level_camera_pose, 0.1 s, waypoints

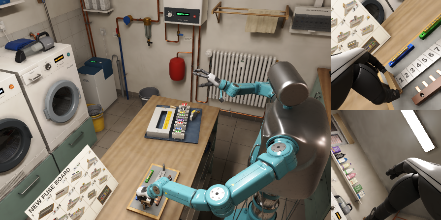R 176 720 1319, -86 22 47, -35 -91 -20, 96, tips 15 -12 123, 21 106 124, 4 106 125. L -133 1103 741, 1 100 1, 92 0 -39, 27, tips 16 -17 124, 14 -77 125, 5 -41 64. Base. Camera 2014, -2 58 81, 100 3 0
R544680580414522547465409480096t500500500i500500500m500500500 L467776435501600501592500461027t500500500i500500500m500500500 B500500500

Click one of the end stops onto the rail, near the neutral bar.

R544680580414523545465409480096 L467778435501600501592500461012t504457484i507542483m500501501
